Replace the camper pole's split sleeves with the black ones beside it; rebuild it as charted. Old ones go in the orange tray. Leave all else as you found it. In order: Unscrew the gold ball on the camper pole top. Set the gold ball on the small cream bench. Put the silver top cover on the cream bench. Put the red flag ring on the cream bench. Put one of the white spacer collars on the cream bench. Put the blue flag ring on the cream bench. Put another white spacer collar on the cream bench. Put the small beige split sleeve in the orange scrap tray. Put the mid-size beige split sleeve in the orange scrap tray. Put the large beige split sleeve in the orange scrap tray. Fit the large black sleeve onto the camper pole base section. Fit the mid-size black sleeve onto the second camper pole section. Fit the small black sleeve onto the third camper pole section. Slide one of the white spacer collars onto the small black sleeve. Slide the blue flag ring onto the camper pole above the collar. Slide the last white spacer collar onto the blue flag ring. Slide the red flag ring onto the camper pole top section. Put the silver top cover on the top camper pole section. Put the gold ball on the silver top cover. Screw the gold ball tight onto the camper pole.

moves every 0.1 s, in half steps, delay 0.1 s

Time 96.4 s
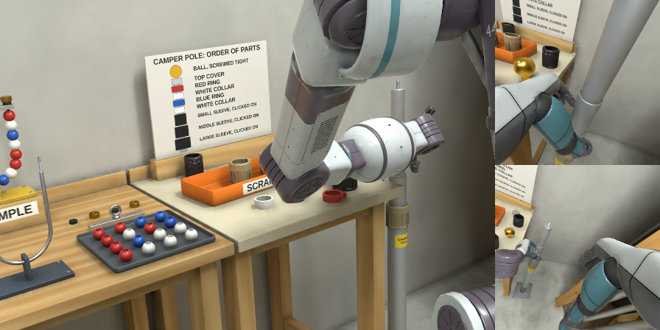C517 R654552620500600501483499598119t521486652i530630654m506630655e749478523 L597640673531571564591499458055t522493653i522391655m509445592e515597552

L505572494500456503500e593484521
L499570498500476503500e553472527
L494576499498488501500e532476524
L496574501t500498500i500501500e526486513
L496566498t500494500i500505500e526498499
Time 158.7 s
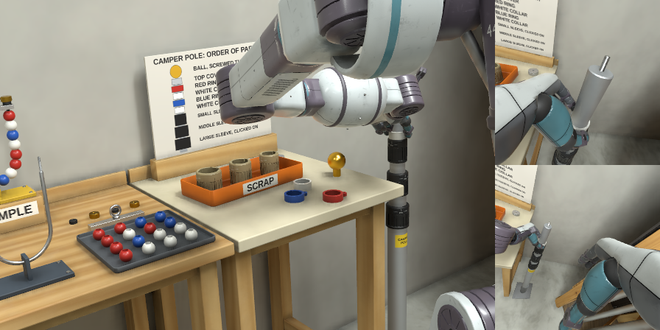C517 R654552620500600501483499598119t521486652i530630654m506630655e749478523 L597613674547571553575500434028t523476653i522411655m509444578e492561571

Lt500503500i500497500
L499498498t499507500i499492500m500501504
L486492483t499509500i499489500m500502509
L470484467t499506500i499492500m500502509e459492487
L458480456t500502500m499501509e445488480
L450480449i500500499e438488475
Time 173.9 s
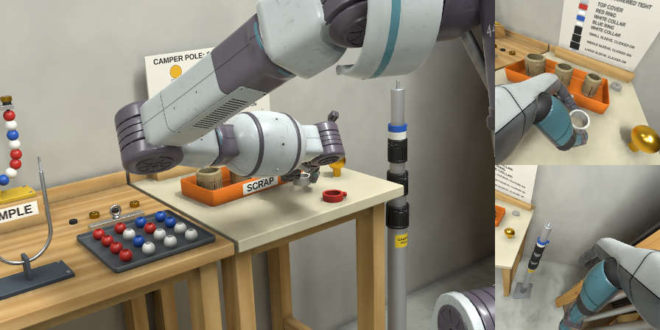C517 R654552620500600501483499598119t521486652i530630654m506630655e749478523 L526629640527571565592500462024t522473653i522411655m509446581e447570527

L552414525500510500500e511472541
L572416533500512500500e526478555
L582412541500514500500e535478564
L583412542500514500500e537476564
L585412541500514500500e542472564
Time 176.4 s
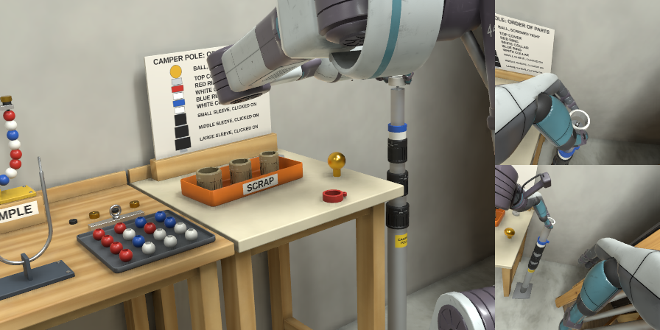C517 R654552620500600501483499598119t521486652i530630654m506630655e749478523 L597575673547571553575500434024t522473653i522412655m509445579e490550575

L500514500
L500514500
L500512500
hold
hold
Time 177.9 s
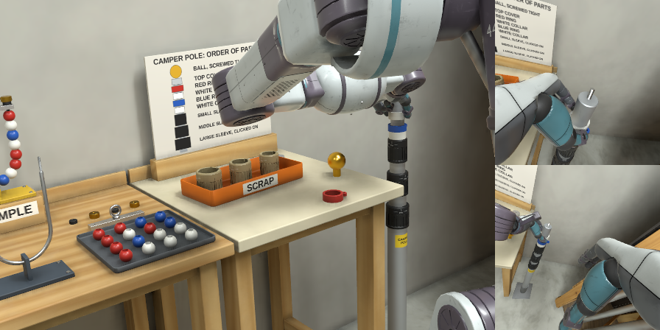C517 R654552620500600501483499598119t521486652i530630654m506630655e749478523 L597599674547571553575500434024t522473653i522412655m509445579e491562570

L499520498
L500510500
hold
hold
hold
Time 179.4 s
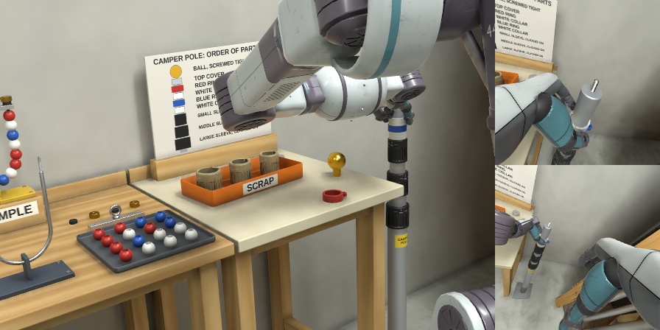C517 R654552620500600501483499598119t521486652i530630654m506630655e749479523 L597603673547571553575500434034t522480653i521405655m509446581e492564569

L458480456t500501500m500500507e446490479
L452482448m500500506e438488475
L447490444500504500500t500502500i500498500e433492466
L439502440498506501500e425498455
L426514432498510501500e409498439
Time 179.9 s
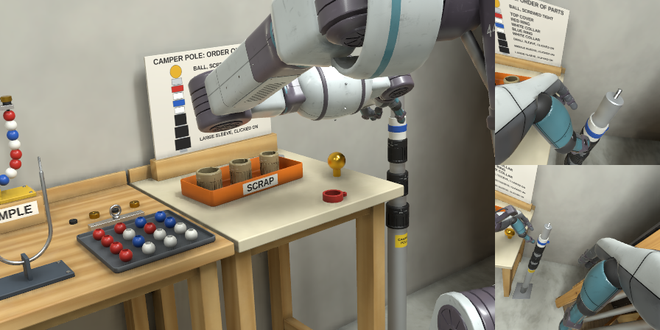C517 R654552620500600501483499598119t521486652i530630654m506630655e749479523 L586599661547570553574500433041t521484653i521400655m509446592e477562563

L413526424500512500500e396494421
L404532418499514498500e390490408
L405530415499514498500e393484402
L406536414500514500500e400480394
L406532417500516500500e405472388
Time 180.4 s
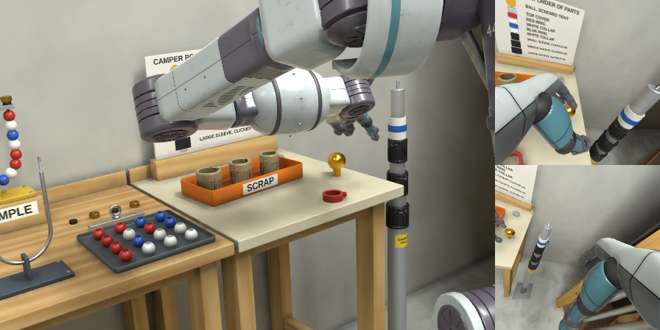C517 R654552620499600501483499598119t521486652i530630654m506630655e749479523 L563605640552571548567500426043t522486653i521399655m509446592e451560541

L406532417499516498500e410466385
L406534417499514498500e419462383
L409528422500514500500e431458387
L419526429500512500500e445456397
L440524445497510500500
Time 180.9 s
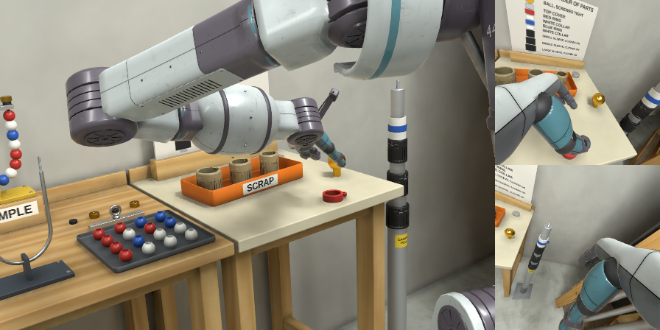C517 R654552620499600501483499598119t521486652i530630654m506630655e750479523 L538613617558571541557501418043t522486653i521399655m509446592e429551510

L458514464499508498500
L479510483
hold
L500500503
hold
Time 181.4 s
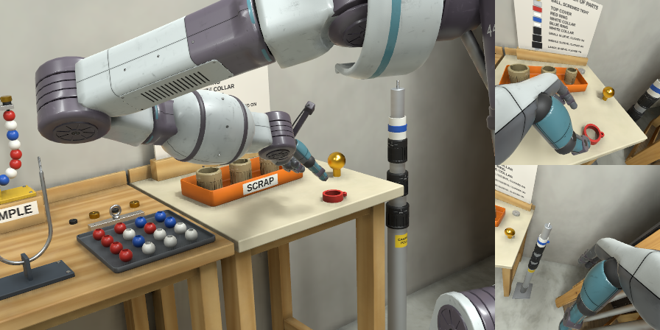C517 R654552620500600501483499598119t521486652i530630654m506630655e749478523 L528617608561570537552500415043t522486653i521399655m509446592e423546497

L501502502
L512516506
L522536511
L531548517
L535552522e527542539
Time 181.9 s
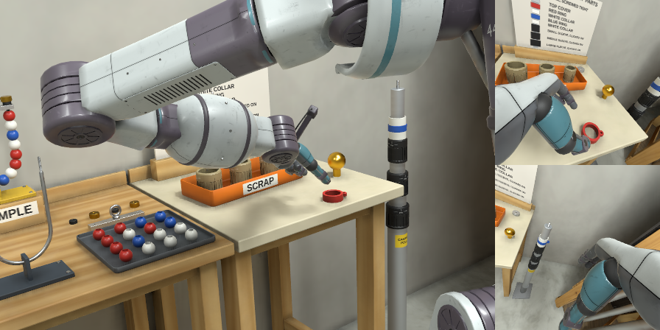C517 R654552620500600501483499598119t521486652i530630654m506630655e749478523 L531621609561570537552500415043t522486653i521399655m509446592e425549500

L535548522
L533542519t500497500i500502500
L529534517t500494500i500505500
L524528513t500491500i500508500
L513516508t500489500i501510500
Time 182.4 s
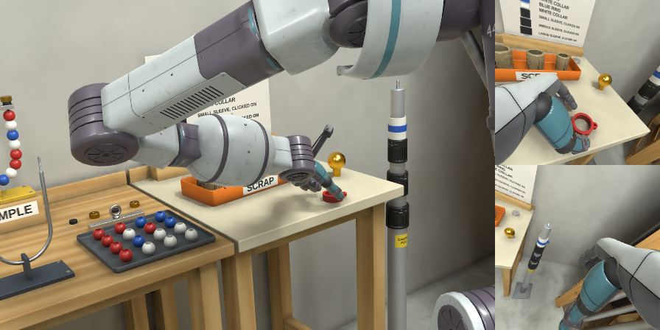C517 R654552620500600501483499598119t521486652i530630654m506630655e749479523 L540633615561570537552500415040t521484653i521401655m509446592e432560509

Lt500501500i500501500
Lt500496499i501505499m500500499
Lt500491498i501511498m500500496
Lt501483497i502517497
Lm500500496
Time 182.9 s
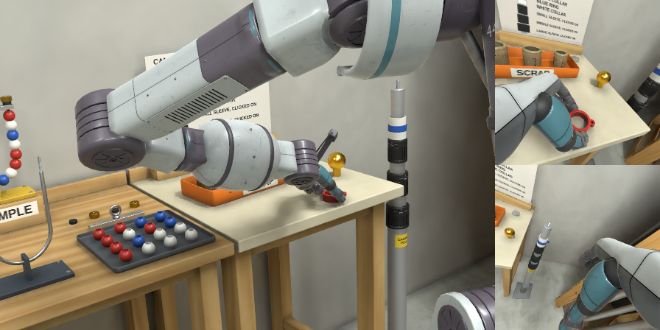C517 R654552620500600501483499598119t521486652i530630654m506630655e749479523 L542635616561570537552500415029t521476653i522409654m509445591e433562510

Lt501484498i502516498m500500496
Lm500500496
Li502515497m500500496
Lm500500496
L500498500
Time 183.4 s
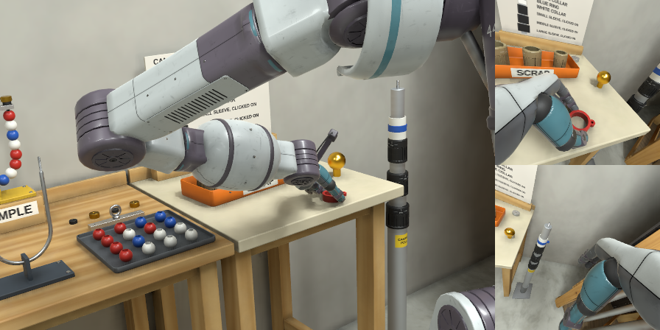C517 R654552620500600501483499598119t521486652i530630654m506630655e749479523 L541635616561570537552500415027t521475653i522410655m509445584e433562510

L501476502m500500496
L505452504e492474510
L512430511500498500500e494468523
L523420523498496501500m500499499e502474535
L543416541498492501500e520486557
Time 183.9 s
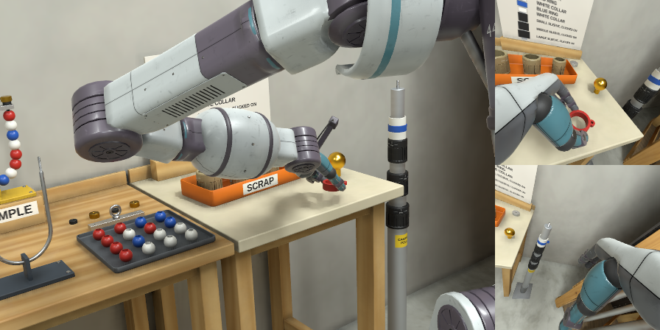C517 R654552620500600501483499598119t521486652i530630654m506630655e749478523 L542625617560570538553500415027t521476653i522410654m509445579e432558512

L558412559500490500500e538492579
L567414565500488500500e550496592
L568414567498488501500e557496596
L568412567501488502500e563490597
L568412567501488502500e570486597
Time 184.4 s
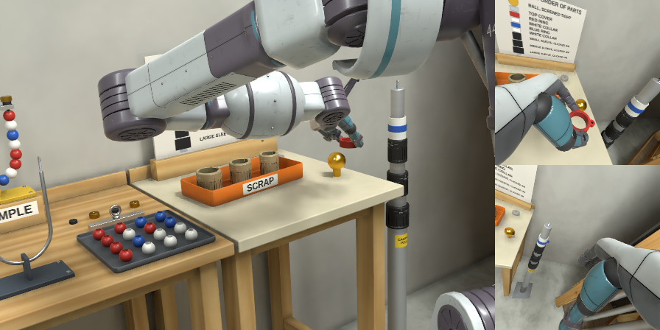C517 R654552620500600500483500598119t521486652i530630654m506630655e749478523 L557602633556571543561499421028t521476653i522410654m509444579e442555533

L568414567500486500500e575482594
L568414567500486500500e580476590
L568412567501486502500e583472588
L570416566500488503500e587470583
L568426567500490500500e587470576
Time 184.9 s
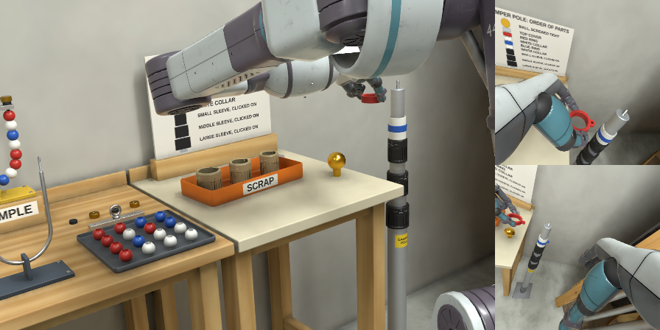C517 R654552620500600501483499598119t521486652i530630654m506630655e749478523 L575578651551570550570500429028t521476653i522410654m509444579e462549558

L567440568500490500500e586472564
L565468565e584482554
L562490561e575490541
L545522547e555508523
L527538528e533518509
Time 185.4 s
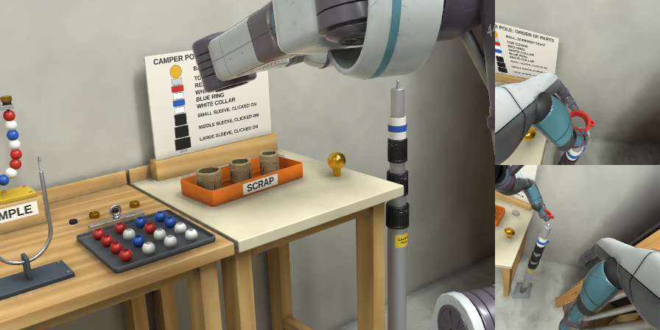C517 R654552620500600501483499598119t521486652i530630654m506630655e749478523 L593566669547571552575499433028t521476653i522410654m509444579e485543575

L511546512e514522500
L500544503e504524495
L497524500e498514494
L499510498502498499500
hold
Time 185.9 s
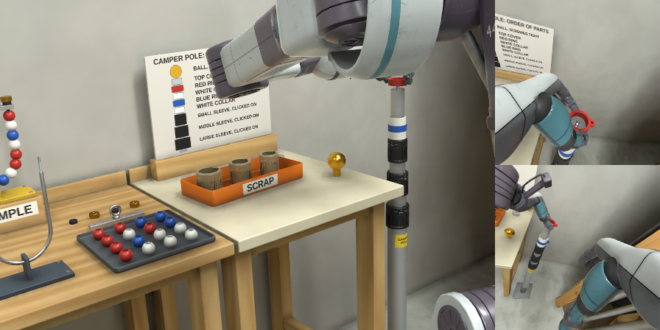C517 R654552620500600501483499598119t521486652i530630654m506630655e749479523 L597575673547571552575500433028t521476653i522410654m509444579e489548575

L500502500500500500500
L500502500
L499502498
L499506496
L499510496
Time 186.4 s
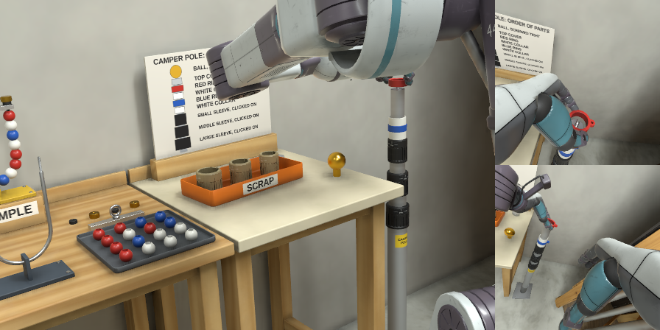C517 R654552620500600501483499598119t521486652i530630654m506630655e749478523 L597575673547571553575500434028t521476653i522410654m509444579e489548575

L499512498t502484497
L500512500
L500512500
L500508500
hold
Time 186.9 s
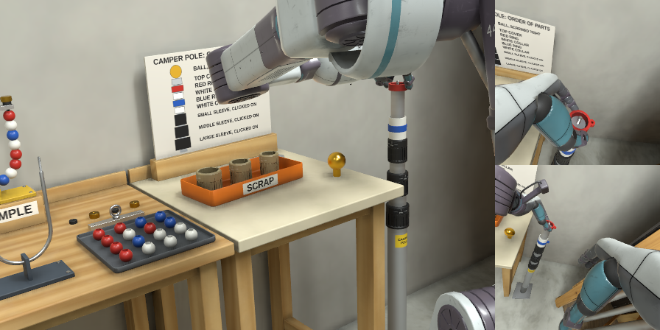C517 R654552620500600501483499598119t521486652i530630654m506630655e749478523 L597578673547571553575500434028t522476653i522410654m509444579e489550574

hold
L500520500e499504498
L500542500e501514494
L498560501e503526491
L500564503e505530489
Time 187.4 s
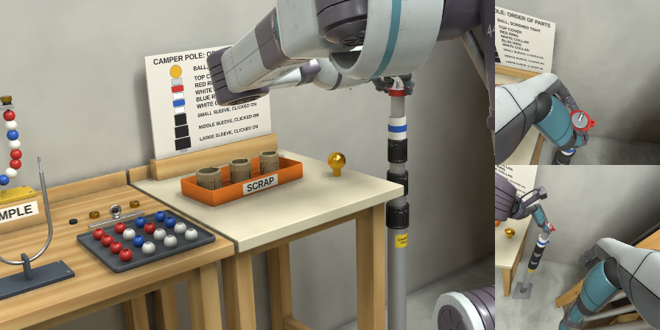C517 R654552620500600501483499598119t521486652i530630654m506630655e749478523 L597583673547571553575500434028t522476653i522410654m509444579e489552574

L500554500e504526492
L500538500
L500524500
L502520499
L502512499
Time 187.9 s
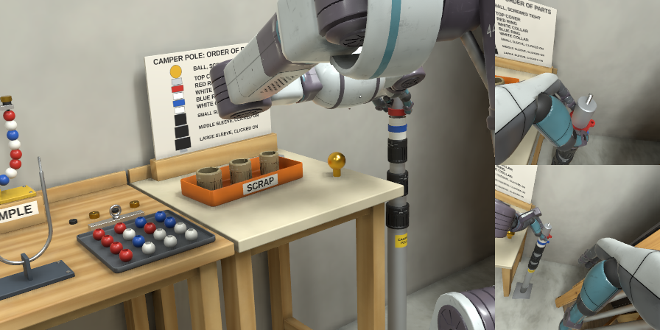C517 R654552620500600501483499598119t521486652i530630654m506630655e749479523 L597596673547571553575500434028t522476653i522410654m509444579e490558572

L500506500
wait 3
L500502500t501488498i502511498
L500504500t500496500i500504500
Lt500501500i499500500
Li500499500
Lt500501500i500499500
hold
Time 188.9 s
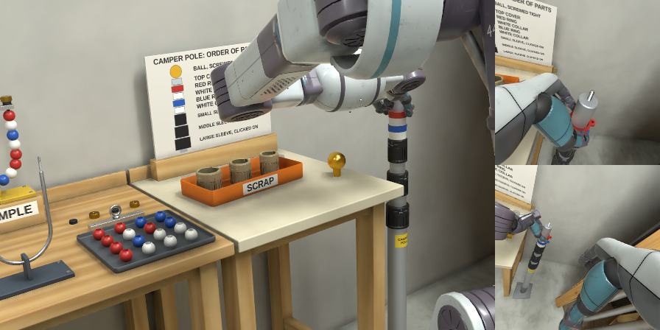C517 R654552620500600501483499598119t521486652i530630654m506630655e749479523 L597597673547571553575500434031t522477653i522408655m509444579e491559571

Lt500503500i500497500
L498498497t499507500i499493500m500501504
L486492483t499509500i499491500m500500507
L471486469t499506500m500500507e464490486
L459480458t500502500i500497500m500500508e450486481
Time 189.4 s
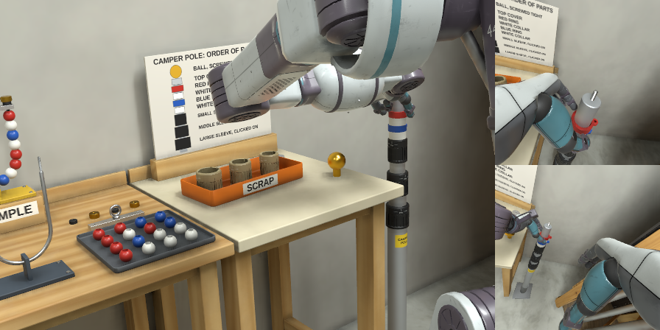C517 R654552620500600501483499598119t521486652i530630654m506630655e749479523 L595597671547571553575500434042t522485653i521400655m509445584e489559570

L453478457498500501500t500498500i501502500m500500507e445488477
L440490473495502506500t500497500m500501506e446484479
L430500500490504510500i500502500e447472483
L415512532484506516500e454462490
L404522555480506521500e466458497
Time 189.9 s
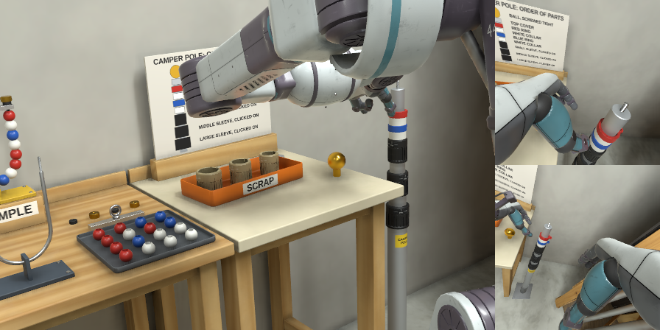C517 R654552620500600501483499598119t521486652i530630654m506630655e749479523 L579594665544576549574501433040t522484653i521401655m509446593e475554565

L399524565479506522500e474456501
L398524566479506522500e482456505
L398526564479506522500e491462508
L398522564479506522500e498464511
L399524565480506524500e509468516
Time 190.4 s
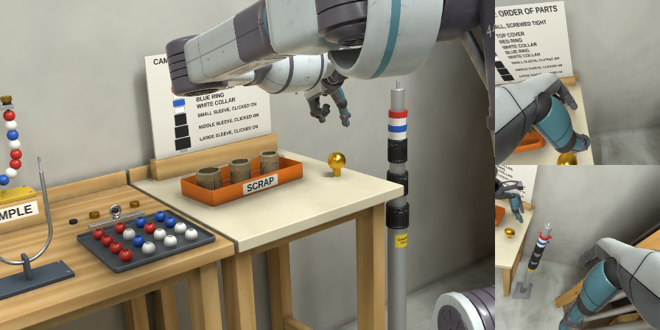C517 R654552620500600501483499598119t521486652i530630654m506630655e749479523 L550602681529591530569501428039t521483653i521401655m509446593e469544566

L399526565480506524500e518474519
L400526567482506523500e528478522
L402526566482506523500e537482525
L406526561482506523500e545488530
L417524553485506520500e549494529
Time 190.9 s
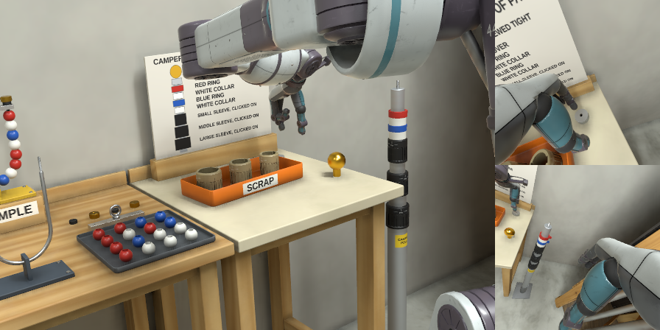C517 R654552620500600501483499598119t521486652i530630654m506630655e749478523 L521610698510599509564500424039t521483653i521401655m509446593e475537571

L438518541489504515500e546496524
L459510529494502512500e537498518
L480508514e520502511
L495504503
L500498500501500502500
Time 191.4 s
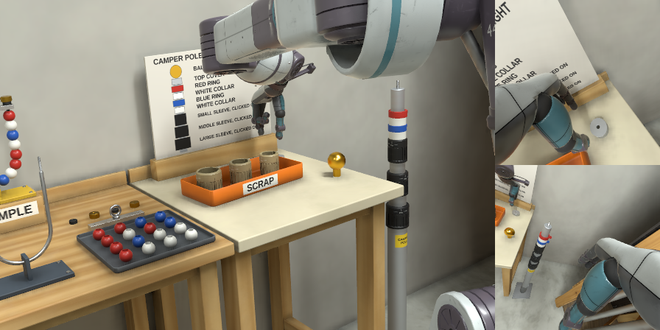C517 R654552620500600501483499598119t521486652i530630654m506630655e749478523 L508613705501600500562499422039t521483653i521401655m509446593e485536577

hold
hold
hold
hold
Lt500501500i500498500m500500501
Lt500507501i502491501m499498514
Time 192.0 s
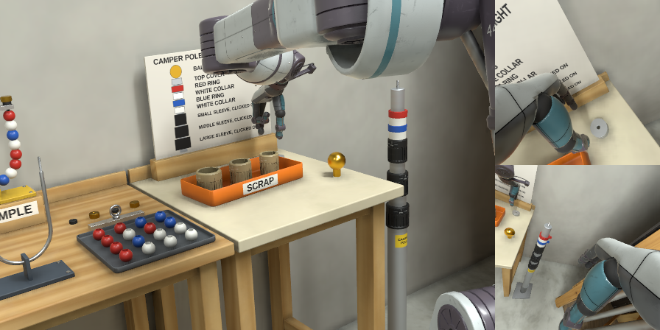C517 R654552620500600501483499598119t521486652i530630654m506630655e749478523 L508613705500600500562500422039t521483653i521401655m509446593e485536577

Lt500518501i505480501m498483540
Lt500524500i505478500m497447556
Lt500522498i507480498m498431545
Lt500514498m499444520
Lm500474503
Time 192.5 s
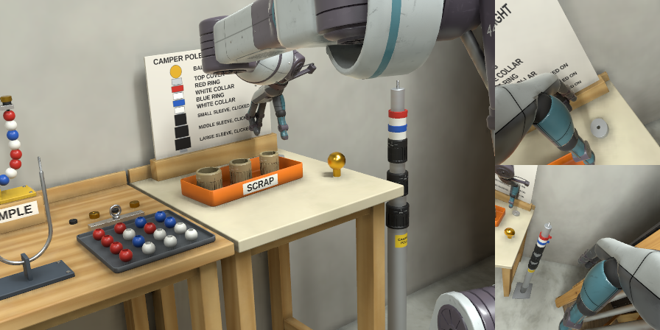C517 R654552620500600501483499598119t521486652i530630654m506630655e749478523 L508613705500600500562500422109t521510653i528373654m506388655e485536577

Lm500489499
Li500499500
L504510502t500495501i500503501m500503499
L510528508t500492502i500507501m500509500
L517546510t500489501i500509500m500511500
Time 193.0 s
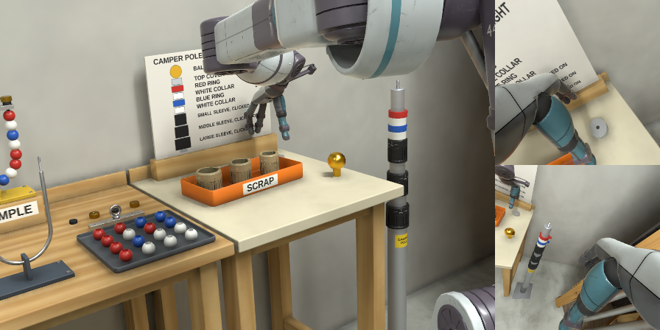C517 R654552620500600501483499598119t521486652i530630654m506630655e749478523 L509615706500600500562500422117t521511653i530373655m506373654e486536577

L521556512t500489500i500509499m500511500
L517558510t500489500m500511500
L511554505t500490500i500505499m500511500
L504546502t500490500i500507500m500511500
L500542500t500489500i500510500m500511500
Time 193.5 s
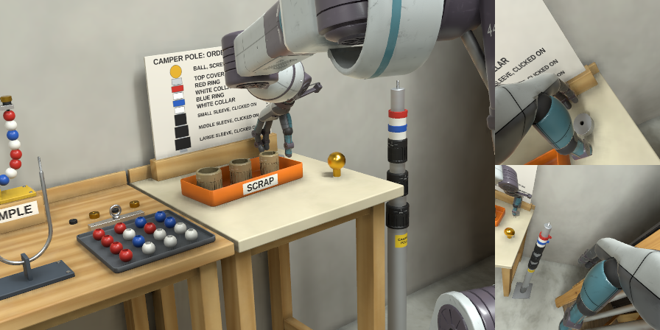C517 R654552620500600501483499598119t521486652i530630654m506630655e749478523 L513629708500600499562499422085t522494654i530386654m506391655e496544579

L500530500t500491500i500511500m500505500
L500516500t500497500i500506500m500504500
Lt500498500i500506500
Lt500500499i500501500
Lt500494500i500505500m500503500
Lt500488499i500508500m500506500
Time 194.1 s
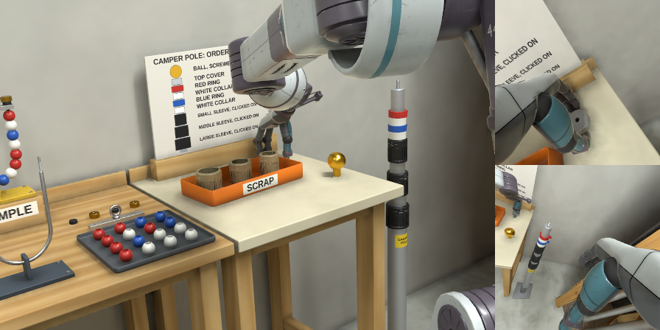C517 R654552620500600501483499598119t521486652i530630654m506630655e749478523 L513634708500600500562501422065t522485653i530399654m506399654e500547579

Lt501486499i500509499m500507499
Lt501487498i500509499m500508499
Lt500490498i500508499m500508499
Lt500492499i500507500m500507500
Lt500492499i500508499m500505500
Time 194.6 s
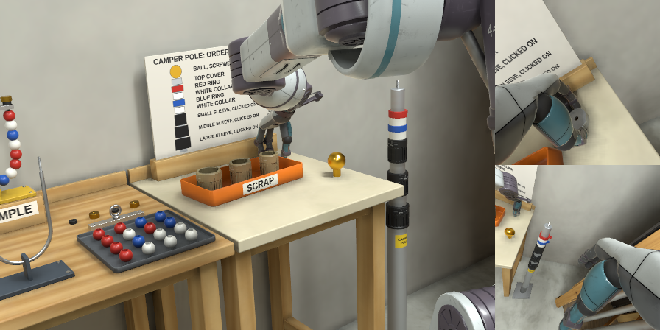C517 R654552620500600501483499598119t521486652i530630654m506630655e749478523 L513634708500600500562500422042t522471652i530408654m506409653e500547579

Lt500496500i500504500m500501500
Lt501500500i500499500m500498500
hold
Lt500501500i500498500m500497500
Li500498500
Lt500502500i500497500m500497500
Lt500506500i500493500m500495500
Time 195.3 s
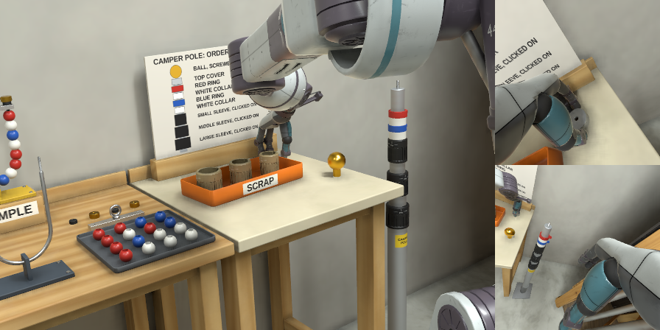C517 R654552620500600501483499598119t521486652i530630654m506630655e749478523 L513634708500600500562500422044t522472652i530407654m506408654e499547579

Lt500514500i500487500m500489500
Lt500520500i500482500m500484500
Lt500514500i500483500m500485500
Lt500506501i500488500m500488501
Li500500501
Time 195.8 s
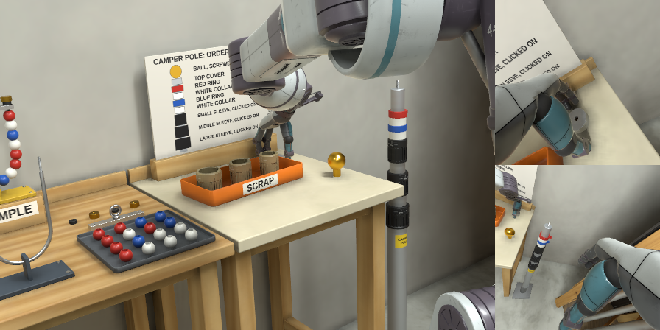C517 R654552620500600501483499598119t521486652i530630654m506630655e749478523 L513634708500600500562500422081t522491652i530387654m506392653e499547579

L500492500i500507501m501495501e495488503
L500476500i500508500
L497458500m500502500
L496450498m500506500
L493444493
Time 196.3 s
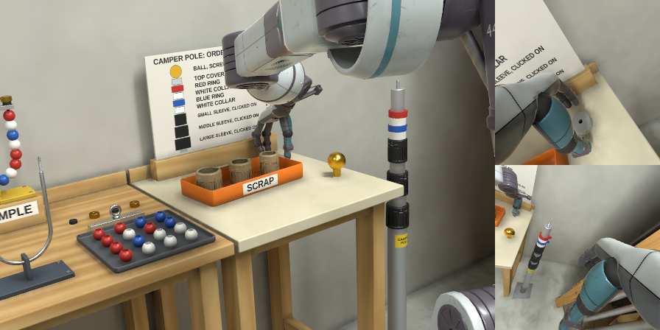C517 R654552620500600501483499598119t521486652i530630654m506630655e749478523 L513628708500600500562500422080t522491653i530393654m506388654e496544579

L485440489m500504500
L481446487e455468492
L482454488
L489472491
L497488495
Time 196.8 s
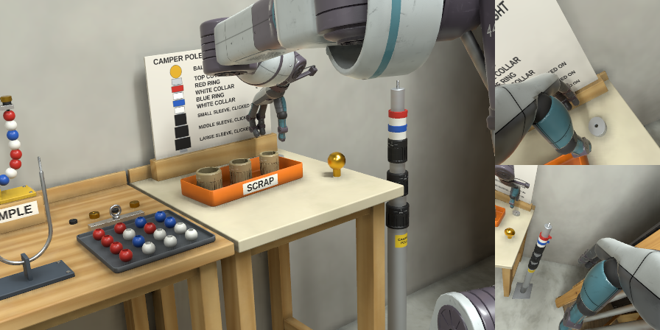C517 R654552620500600501483499598119t521486652i530630654m506630655e749479523 L509614705500600501562501422078t522491654i530393654m506393654e485536577

hold
hold
hold
L505518507t500498500i500504500m500503500
L512538514t500496500i500506500m500505500
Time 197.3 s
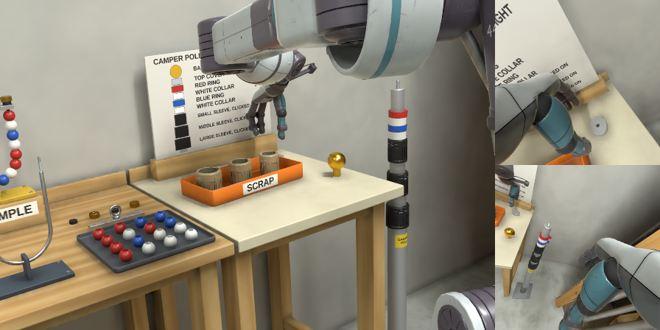C517 R654552620500600501483499598119t521486652i530630654m506630655e749479523 L509613705500600500562500422077t522491654i530393654m506393654e484536577

L517554517i500506500m500505500
L517558517t500496500i500504500m500505500
L511558509t500496500
L505552504t500495500i500503500m500504500
L501544502t499493500i500506500m500506500e527516503
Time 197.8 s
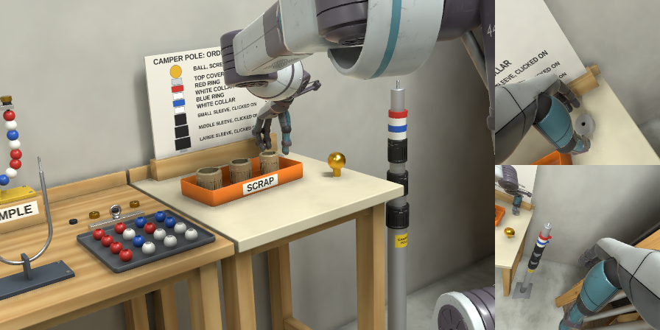C517 R654552620500600501483499598119t521486652i530630654m506630655e749478523 L512628709500600499562499422065t522485654i530400654m506400654e496543579

L500538500t499491500i500509500m500509500
L500522500t500489500i500511500m500510500
Lt500490500i500511500m500511500
Lt500490500i500504500m500505500
Lt500500499i499500500m500501500
